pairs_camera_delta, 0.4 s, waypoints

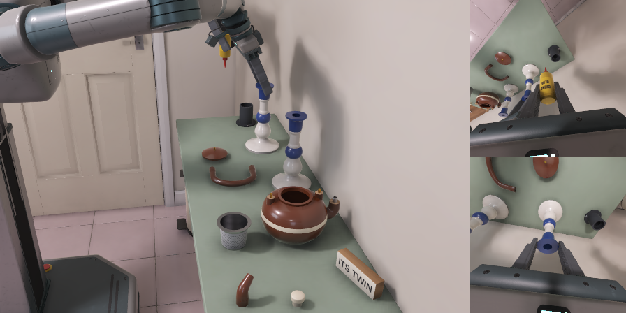R 86 -203 1364, 40 76 51, -22 -46 86, 53. L -20 -344 1461, 47 85 25, 34 -44 83, 33. Base. Camera 649, 1 -89 -47

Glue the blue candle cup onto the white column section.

R: position x=-1 y=+2 z=+1 grip=+19 | L: position x=+13 y=+11 z=+11 rotation rx=+0.0 ry=-1.3 rz=-0.7 grip=-5 | base forward=+0 left=+0 turn_left=+0.0
